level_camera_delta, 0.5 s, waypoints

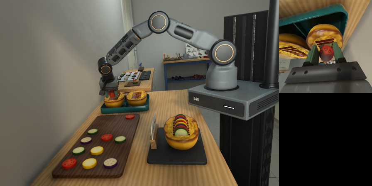R -186 304 1121, 1 91 42, -100 -2 7, 42. Base. Camera 1253, -3 27 96, 100 10 0

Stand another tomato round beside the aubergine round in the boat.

R500510503499500499498 B500500500
